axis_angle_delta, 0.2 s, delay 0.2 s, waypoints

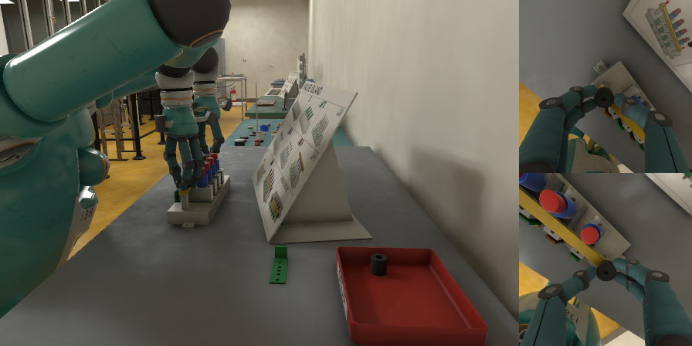R 336 -60 91, 0 0 -100, 46 -89 0, 22, tips 0 -21 146, 12 18 147, -12 19 147. L 409 160 91, 0 -1 -100, 50 -87 1, 22, tips 0 20 146, 12 -20 147, -12 -19 147. Base. Camera 321 -855 317, 21 94 -27, 98 -22 -2

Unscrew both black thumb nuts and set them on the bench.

right position: 0.0 0.0 0.0; rotation: 0.00 0.00 1.00 24.0; gripper: 0.7; thumb: 0.0 0.6 -0.2; index: 0.0 -0.5 -0.2; middle: 0.0 -0.6 -0.2
left position: 0.0 0.0 0.0; rotation: 0.00 0.00 1.00 24.0; gripper: 0.7; thumb: 0.0 -0.3 -0.1; index: 0.0 0.3 -0.1; middle: 0.0 0.4 -0.2
base: 0.0 0.0 0.0
